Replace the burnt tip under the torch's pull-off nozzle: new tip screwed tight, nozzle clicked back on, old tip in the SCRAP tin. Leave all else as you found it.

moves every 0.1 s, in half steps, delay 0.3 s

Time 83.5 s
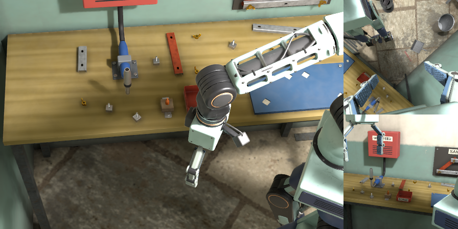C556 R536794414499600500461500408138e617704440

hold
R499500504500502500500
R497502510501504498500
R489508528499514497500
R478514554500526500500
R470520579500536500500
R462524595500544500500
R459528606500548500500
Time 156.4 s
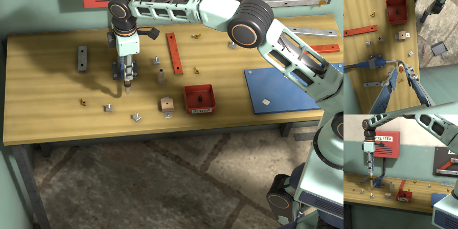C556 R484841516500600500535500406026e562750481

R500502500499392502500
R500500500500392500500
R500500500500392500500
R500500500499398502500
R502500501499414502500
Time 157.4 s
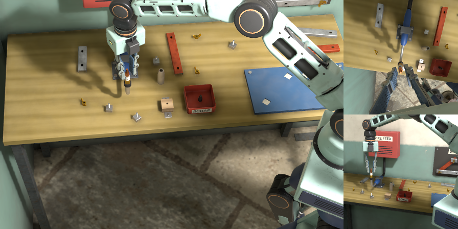C556 R484841516500600500585500553022e566752490

R500500500501606498500
R500500500501608498500
R500500500501608498500
R498498499501608498500
R498498499501608498500
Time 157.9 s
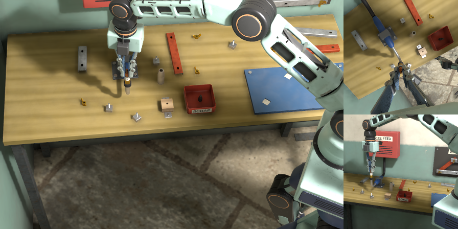C556 R484842516500600500597500476011e564751487

R498498499501608498500
R498498499501608498500e487502475
R498498499501606498500
R498498499503606499500
R498498499503606499500
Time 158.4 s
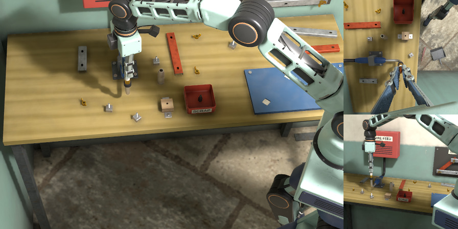C556 R484842516500600500529500404011e562750482

R497498501501608498500
R497498501503608499500
R497498501503608499500
R499498502503606499500
R499498502503606499500
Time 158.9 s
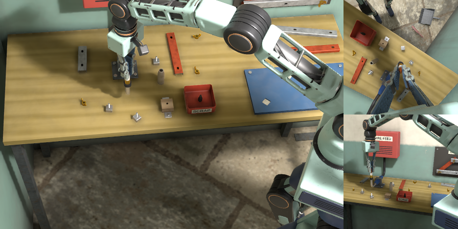C556 R484842516500600499433499425011e559751476

R499498502503608499500
R499498502503608499500
R499498502501610498500
R499498502501608498500
R499498502503608499500
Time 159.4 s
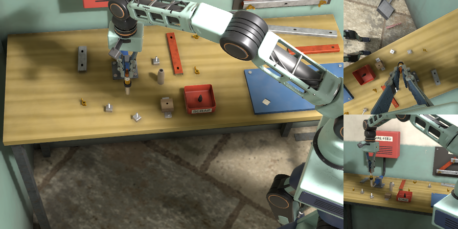C556 R484842516499600500402500518010e557751472

R499498502501608498500
R499498502501602498500
R499498502503584499500
R499498502501560498500
R499498502501532498500
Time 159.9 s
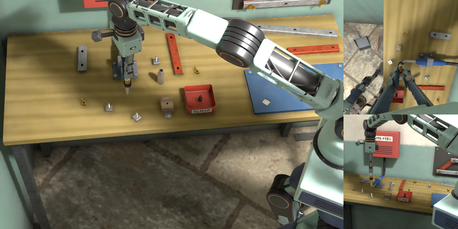C556 R484842516499600499465500594010e555753467

hold
R499498502500502500500
hold
R500498500503496499515
R500498500502476501500
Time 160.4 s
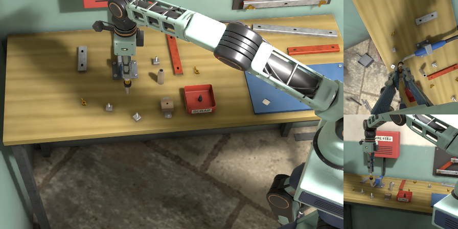C556 R484842516500600499502501600010e554754466

R499498502500452500500
R502500501498424499500
R500502500500402500500
R500500500500394500500
R502500501500394500500
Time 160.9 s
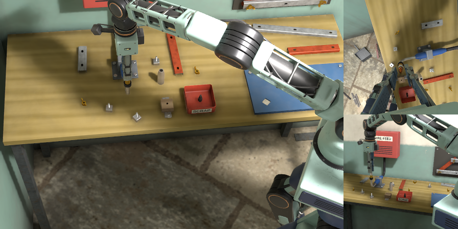C556 R484841516500600500477500597026e554754466

R502500501500394500500e504496512
R501500498500394500500
R499500497500392500500
R500500500498392499500
R499500502498392499500
